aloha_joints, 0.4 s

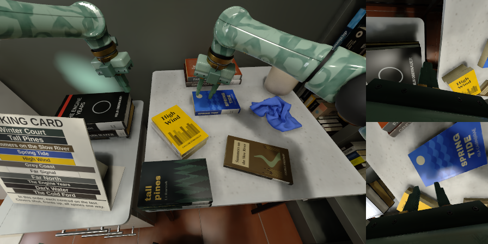R joints 104 9 -83 65 121 -102 89, 632 -2 846, 3 19 -98, -3 -98 -19, 35. L joints 129 41 -127 79 144 -80 48, 621 278 841, 0 -18 -98, -1 -98 18, 0. Torso joints 168. Base. Head 9 52. Camera 223 11 1192, 61 9 -78, 15 -99 0
[2.253, 0.715, -2.210, 1.379, 2.510, -1.401, 0.841, 0.00, 1.819, 0.158, -1.453, 1.133, 2.112, -1.776, 1.547, 0.32, 0.168, 0.000, 0.000, 0.000, 0.150, 0.900]

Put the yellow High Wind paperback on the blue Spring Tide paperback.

[2.207, 0.666, -2.059, 1.421, 2.491, -1.531, 0.761, 0.00, 1.899, 0.260, -1.528, 1.500, 2.090, -1.679, 2.057, 0.55, 0.169, 0.000, 0.000, 0.000, 0.149, 0.900]
